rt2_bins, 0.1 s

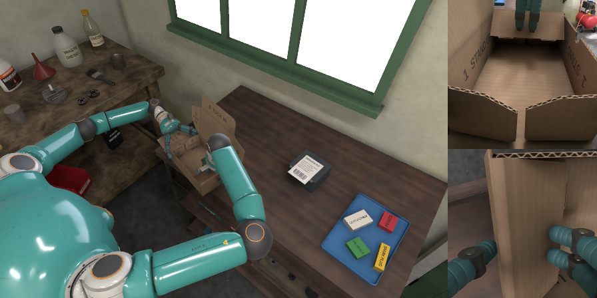R 546 -99 876, 11 25 -96, 19 95 26, 45, tips 0 -31 145, 12 32 146, -12 30 146. L 586 95 866, -16 -94 -31, -98 18 -1, 126, tips 0 79 143, 12 -79 143, -12 -78 144. Base. Camera 111 -556 1735, 48 45 -75, 64 -76 -4

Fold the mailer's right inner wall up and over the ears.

0 127 127 125 122 128 128 182 128 128 128 128 128 128 128 128 128 128 128 128 128 128 128 1 128 128 128 128 128 128 128 128 128 128 128 128
